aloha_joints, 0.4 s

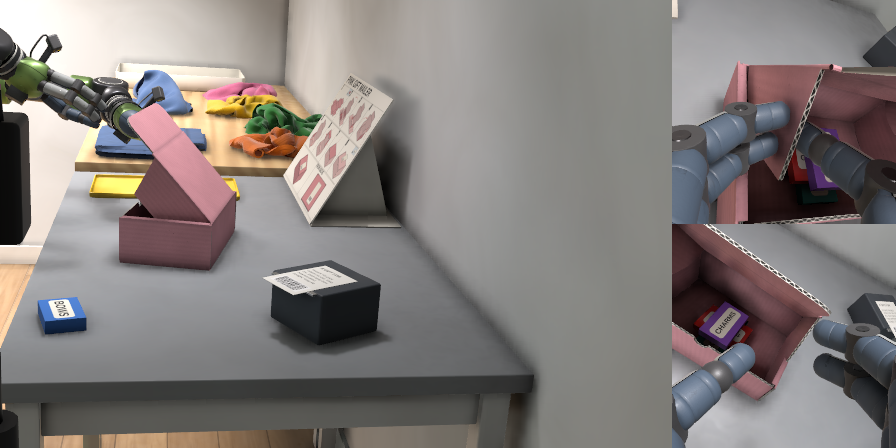R joints -19 -19 131 28 -74 49, 477 -52 1020, 86 15 -49, 41 -78 48, 36, tips 0 -27 145, 12 26 147, -12 26 146. L joints 9 -7 93 84 -66 33, 578 135 920, 83 -32 -46, -16 -92 35, 0, tips 0 10 145, 12 -5 143, -12 -10 146. Torso joints 696. Base. Camera 953 -1481 1284, -4 96 -28, 100 6 7
[0.156, -0.130, 1.626, 1.465, -1.154, 0.584, 0.00, 0.000, 0.010, 0.145, 0.012, -0.005, 0.143, -0.012, -0.010, 0.146, -0.328, -0.327, 2.280, 0.493, -1.293, 0.856, 0.28, 0.000, -0.027, 0.145, 0.012, 0.026, 0.147, -0.012, 0.026, 0.146, 0.696, 0.000, 0.000, 0.000]

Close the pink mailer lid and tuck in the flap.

[0.155, -0.129, 1.622, 1.467, -1.155, 0.583, 0.00, 0.000, 0.003, 0.141, 0.012, 0.001, 0.140, -0.012, -0.008, 0.145, -0.516, -0.245, 2.275, 0.152, -1.437, 0.839, 0.28, 0.000, -0.027, 0.145, 0.012, 0.026, 0.147, -0.012, 0.025, 0.146, 0.696, 0.000, 0.000, 0.000]
